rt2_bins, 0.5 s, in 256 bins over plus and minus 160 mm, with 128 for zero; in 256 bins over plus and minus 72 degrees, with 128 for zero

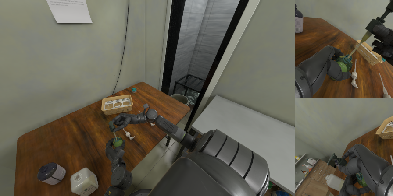R 408 -135 220, -14 99 -8, 99 15 2, 11, tips 16 29 124, 16 66 125, 6 45 63, -10 43 55, -22 42 50. L 410 -136 76, 57 -71 -42, -78 -62 0, 48, tips 15 -12 124, 21 -74 125, 4 -78 125, -12 -78 122, -27 -88 110. Base. Head -42 38. Camera 65 -60 674, 57 -53 -63, -67 -74 1

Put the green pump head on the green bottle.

0 125 128 89 128 128 128 255 128 128 128 128 128 128 128 128 128 128 128 128 128 128 128 128 128 128 128 128 128 166 128 128 128 128 128 128 128 128 128 128 128 128 128 128 128 128 128 128 128 128
